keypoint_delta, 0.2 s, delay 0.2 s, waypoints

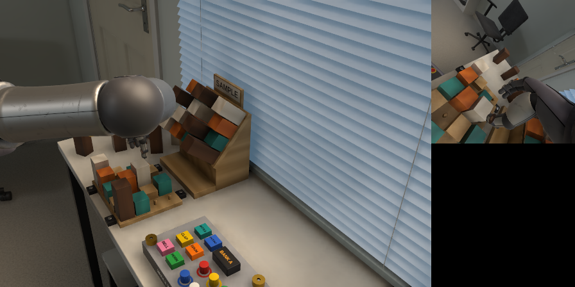R -190 543 882, 1 100 1, -53 0 85, 44, tips 12 11 104, 20 67 106, 5 68 106, -9 34 54. Base. Camera 1390, 0 51 86, 100 0 0

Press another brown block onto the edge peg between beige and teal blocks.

R498487534506499497512499510t500500500m500500500r500500500 B500500500
